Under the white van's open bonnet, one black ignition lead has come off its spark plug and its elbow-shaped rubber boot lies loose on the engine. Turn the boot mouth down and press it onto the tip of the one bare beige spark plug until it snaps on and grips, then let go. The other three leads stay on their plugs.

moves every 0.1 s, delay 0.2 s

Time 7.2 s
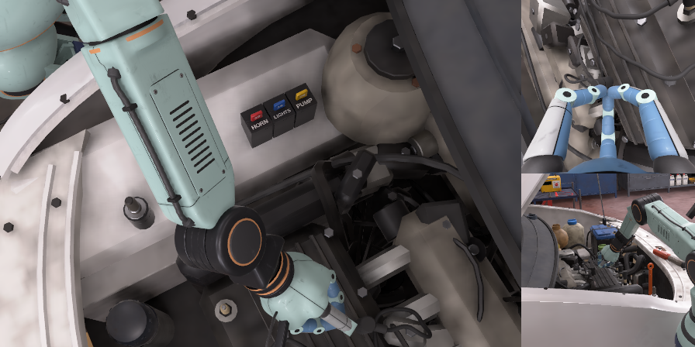C572 R521700265557577473441562551001t500490643i506504642m494503642e453596344

R447502506501502501500t500499503i501501504m499501504
R457505505t500502501i498499501m502499501
R479504503t500504500i496498500m503498500
Rt500505500i495497500m505497500
Rt500504500i496498500
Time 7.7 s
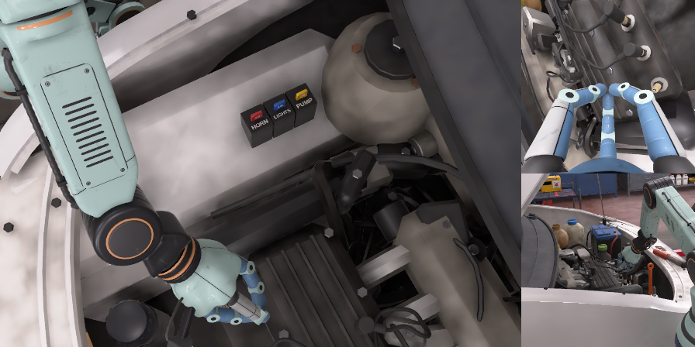C572 R496700268556578471442562553004t500489646i508504647m492505647e444587342

R502499500t500494500i506504499m494504500
R511496499499497500500t500482500i516510499m484510499
R522493497498494501500t500481500i517510499m483510499
R532491496498492501500t500487500
R539490495497491501500
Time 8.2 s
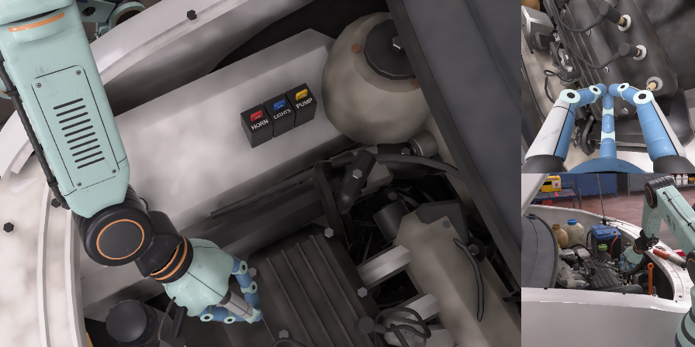C572 R499699267557578472440562551020t500481647i515509647m485509647e446587343

R540493495497490501500
R540497495497491501500
R539503495498492501500
R536507495498492500500
R530508496498494500500
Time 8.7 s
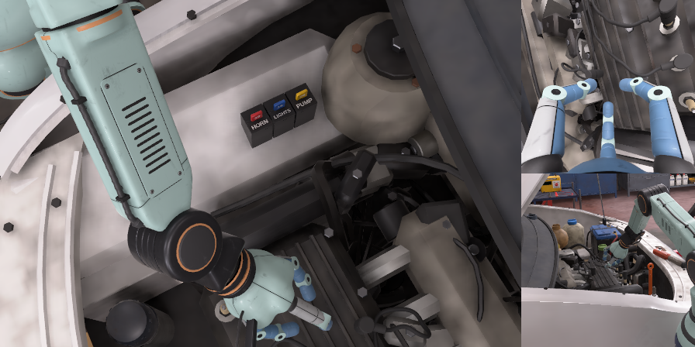C572 R520696265559578479431562537040t500472647i524514647m476514647e453599342

R522506497498496500500
R512503499
hold
hold
hold
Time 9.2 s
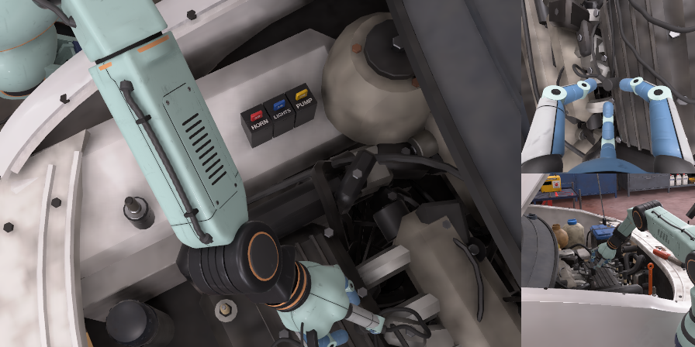C572 R532699264560578482427562529040t500472647i524514647m476514647e455609341

hold
R506506498
R511513496
R512516495500499500500
R510512496
